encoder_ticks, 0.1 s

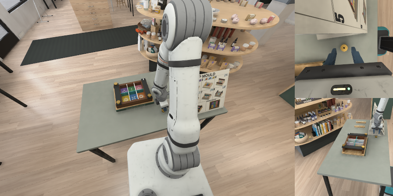R joints 0 26 141 -49 19 135, 394 -58 886, 1 -25 -97, -100 -4 0, 44. Torso joints 540. Base. Camera -4 137 1563, 59 -11 -80, -18 -98 0
2054,2344,3648,1489,2264,3581,44,540,0,0,2048

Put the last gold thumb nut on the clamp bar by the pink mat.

2052,2384,3646,1397,2241,3679,44,540,0,0,2048
